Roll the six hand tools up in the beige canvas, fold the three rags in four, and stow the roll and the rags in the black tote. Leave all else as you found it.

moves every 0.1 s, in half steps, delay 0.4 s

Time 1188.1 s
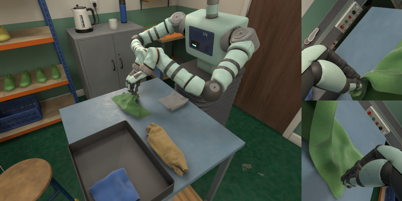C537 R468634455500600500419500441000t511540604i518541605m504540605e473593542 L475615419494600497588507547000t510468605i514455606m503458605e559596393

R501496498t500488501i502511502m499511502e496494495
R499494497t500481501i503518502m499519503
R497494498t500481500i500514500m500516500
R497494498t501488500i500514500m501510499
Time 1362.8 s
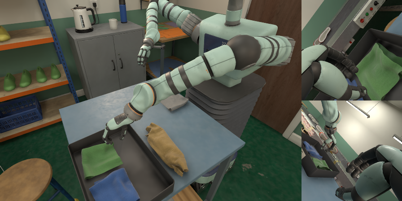C537 R485591449480581445473441424030t513518604i517561605m503561605e505537557 L465614346488599494590514541026t512480605i518441605m504441605e559542360

hold
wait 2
L510492506500504500500t500505500i500496500m500495500
L518488513500508500500t500510500i500491500m500490500e513494487
L525484520501510503500e525488478
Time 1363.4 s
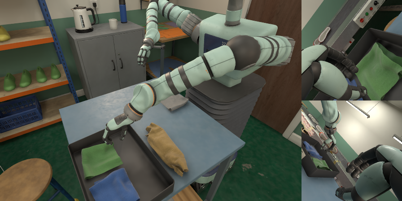C537 R485591449480581445473441424030t513518604i517561605m503561605e505537557 L465615346488599494590513541026t512480605i518441605m504441605e559542360

L532480527500514504500m500495500
L541474537498520503500
L550472545499524502500i500499500
L555476555501528503500
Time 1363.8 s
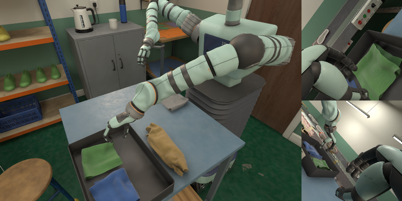C537 R485592449480581444473441424030t513518604i517561605m503561605e505537557 L468613349487599495592514536041t512488605i518434606m504433606e562539357

L558484562502530501500
L558492566500532500500
L555496570501532498500
L555500570501532498500
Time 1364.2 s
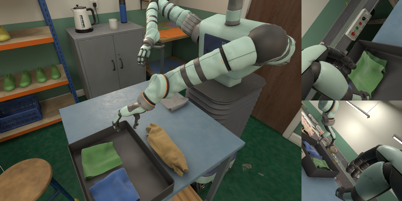C537 R485591449480581444473441424030t513518604i517561605m503561605e505537557 L477608358483599496597517519045t512490605i518432605m504432605e571533351

L554500572501534498500
L554500572501534498500e514488497
L555498570501534498500e510490499
L555498570501534498500e508494498
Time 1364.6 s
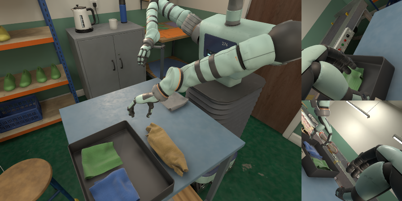C537 R485591449480581445473441424030t513518604i517561605m503561605e505537557 L487607372483598499598517499045t512490605i518432605m504432605e577531348

L554500569501532498500e503492502
L548504563501530498500e497494505
L544506558501528498500e495496504
L538508549499524497500e490502505
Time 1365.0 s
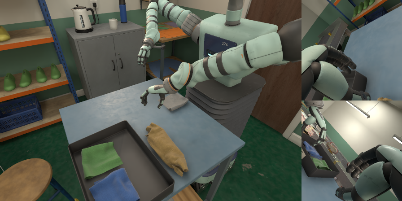C537 R485591449480581445473441424030t513518604i517561605m503561605e505536557 L499607387483599503595517474045t512490605i518432605m504432605e581529346

L532514543499520497500e484506507
L531520541498518496500e480506509
L530524540498518496500e476506511
L528524539498518496500e474512512
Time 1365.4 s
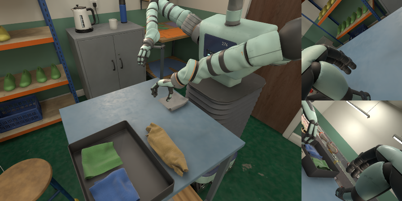C537 R485591449480581445473441424030t513518604i517561605m503561605e505537557 L509608401485599507587516454045t512490605i518432605m504432605e582529346

L530524540498518496500e474514512
L530524540498518496500e472516515
L530524540496518495500
L530522540496518495500
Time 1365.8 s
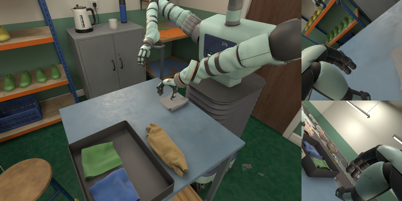C537 R485592449480581445473441424030t513518604i517561605m503561605e505537557 L515613410489599507580513442045t512490605i518432605m504432605e578530347

L527522540497518498500
L527524540497518498500
L530522540498518496500
L527522536498516496500
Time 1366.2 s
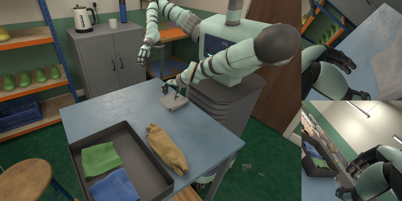C537 R485592449480581445473441424030t513518604i517561605m503561605e505536557 L521619419493600505572508431045t512490605i518432605m504432605e573533350

L523524531498514496500
L517522522499510497500
L513518513500506500500
L508520505
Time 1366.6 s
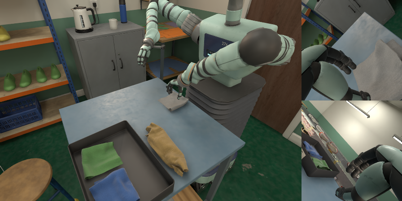C537 R485591449480581445473441424030t513518604i517561605m503561605e505536557 L527625428496600503561505421045t512490605i518432605m504432605e566536354

L505522503
L503522502500500500500
L503522499
L503518499
